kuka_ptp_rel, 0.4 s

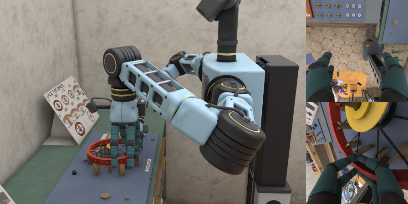R joints 84 68 -116 116 -66 32 -55, 395 -137 86, 7 67 -74, -17 -73 -67, 0, tips 19 -8 129, 19 7 129, -19 5 129, -19 -5 129. L joints 97 88 -70 127 -72 111 -47, 332 340 334, 0 0 -100, 0 -100 0, 112, tips 19 66 131, 19 -66 131, -19 -66 131, -19 66 131. Torso joints 753. Base. Camera 202 1058 683, 8 -95 -30, -100 -8 -2

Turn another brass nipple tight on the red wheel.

R: PTP_REL {A1 6.24, A2 -3.77, A3 -4.44, A4 0.35, A5 -4.27, A6 2.95, A7 11.70}
R: GRIP(0.3)
L: PTP_REL {A1 0.06, A2 0.03, A3 0.06, A4 0.16, A5 0.10, A6 0.03, A7 0.15}
